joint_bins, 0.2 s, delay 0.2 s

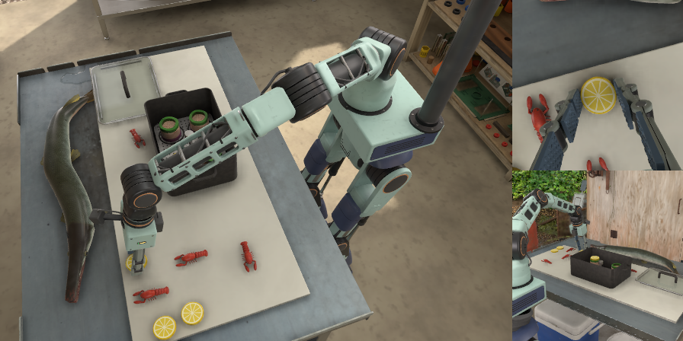R joints -34 68 -37 53 35 53 5, 732 215 39, 26 0 -97, -1 -100 0, 46. Torso joints 429. Base. Camera 609 697 957, -21 -56 -81, -94 33 1

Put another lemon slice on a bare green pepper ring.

122 104 127 160 125 121 117 83 128 128 128 128
